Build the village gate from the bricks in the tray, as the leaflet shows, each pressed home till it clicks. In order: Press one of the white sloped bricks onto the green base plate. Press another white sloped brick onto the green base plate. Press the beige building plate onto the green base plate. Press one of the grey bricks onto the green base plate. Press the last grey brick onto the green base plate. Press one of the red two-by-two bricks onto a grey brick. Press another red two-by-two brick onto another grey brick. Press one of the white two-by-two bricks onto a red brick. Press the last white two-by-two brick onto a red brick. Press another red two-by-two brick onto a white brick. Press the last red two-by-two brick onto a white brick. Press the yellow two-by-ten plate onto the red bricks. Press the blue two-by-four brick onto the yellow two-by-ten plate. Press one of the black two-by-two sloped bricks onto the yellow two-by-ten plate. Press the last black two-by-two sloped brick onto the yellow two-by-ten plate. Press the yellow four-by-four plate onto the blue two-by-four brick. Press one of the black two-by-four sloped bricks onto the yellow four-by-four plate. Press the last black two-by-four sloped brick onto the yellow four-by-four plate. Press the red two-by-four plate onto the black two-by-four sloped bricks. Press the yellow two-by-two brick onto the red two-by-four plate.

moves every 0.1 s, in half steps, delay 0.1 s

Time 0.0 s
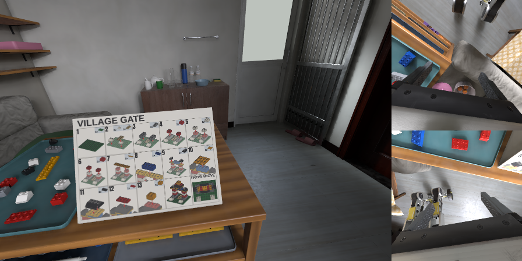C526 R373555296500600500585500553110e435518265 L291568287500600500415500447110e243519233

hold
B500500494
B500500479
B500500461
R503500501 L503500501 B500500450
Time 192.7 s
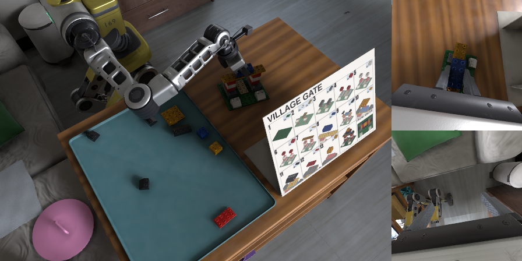C559 R277716534500600500445500583110e306679598 L535714436547587516531500405031e454686385

hold
L500502500
L500506500
L500512500
L500516500
L500522498
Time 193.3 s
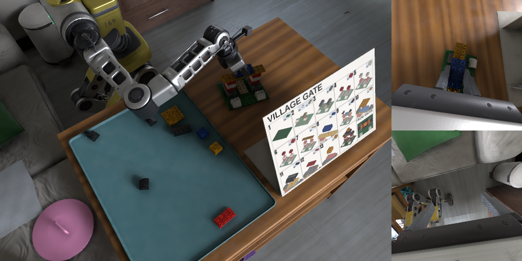C559 R277716534500600500445500583110e306679598 L535715436548586516531500405031e454686385

L500530498
L500538498
L500538498
hold
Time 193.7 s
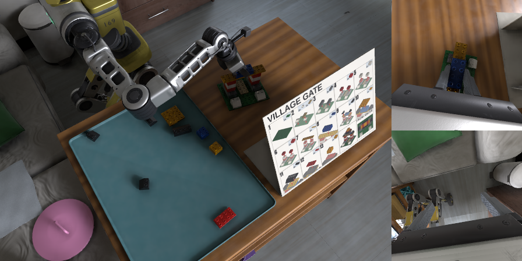C559 R277717534500600500445500583110e306679598 L535715436549585517531500405031e453686384

hold
L500540500496500508500
L500546500497500510500
hold
hold
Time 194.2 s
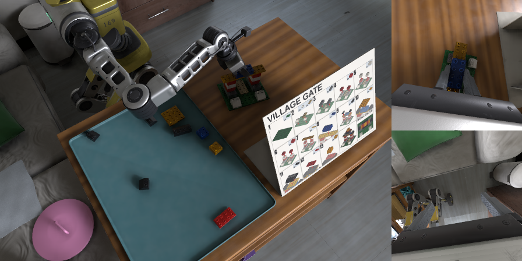C559 R277717534500600500445500583110e306679598 L535716436549586516531500405031e454686384

hold
L500522498498500504500
L500504498500500500500
L500498500
L500498500500500500510
hold
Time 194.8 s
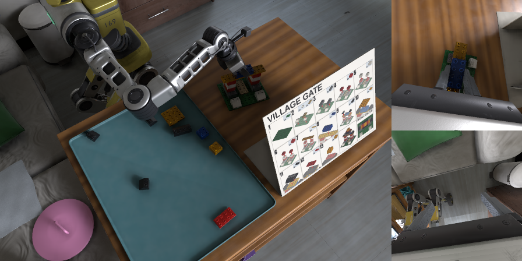C559 R277716534500600500445500583110e306679598 L535716436549586516531500405031e453686384

hold
hold
L500496500
L500478500
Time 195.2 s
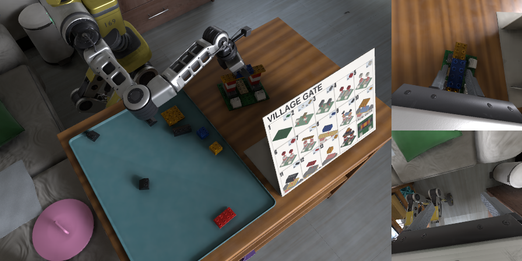C559 R277716534500600500445500583110e306679598 L535715436549586516531500405041e453686384

L496458496
L476452473498502504500
L453460447496504508500
L438480429497506512500
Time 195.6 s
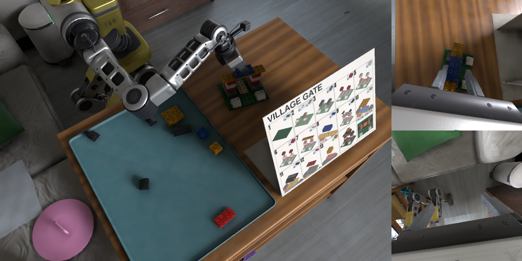C559 R277716534500600500445500583110e306679598 L532707433547587515530500405041e453685384

L432502422497506514521
L429516418497506512500
L427520418495506512500e432524468
L427520418495506514500
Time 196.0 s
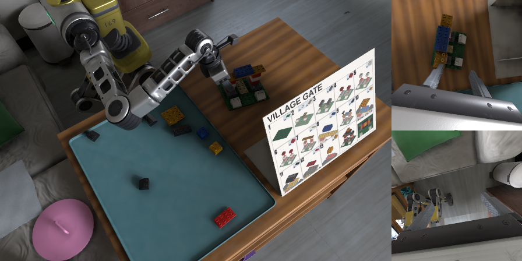C559 R277716534500600500445500583110e306679598 L517708416540591511526500403062e442688376

L427522420497506514500
L427522418497506514500
L429520418497506514500
L429520420497506514500
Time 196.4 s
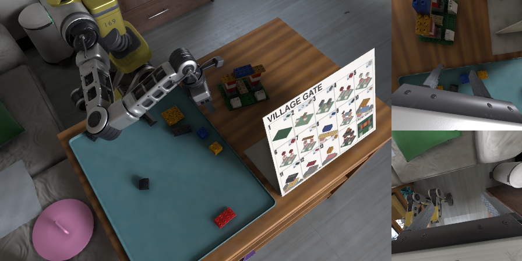C559 R277716534500600500445500583110e306679598 L502712399532595507522500402062e427692371

L427522420499506514500e421482486
L427520418499508514500e413472489
Re500498500 L427518418497508512500e422470494
L429518420497506512500e428476498
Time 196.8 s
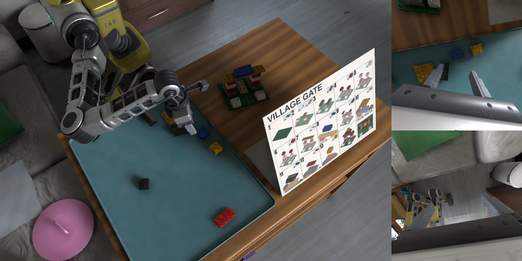C559 R277716534500600500445500583110e306680598 L486716381523597504517500401062e410690368

L429520420497506514500e436482504
L427520420499506514500e440476507
L427520420499506514500e446470509
L427518418497506514500
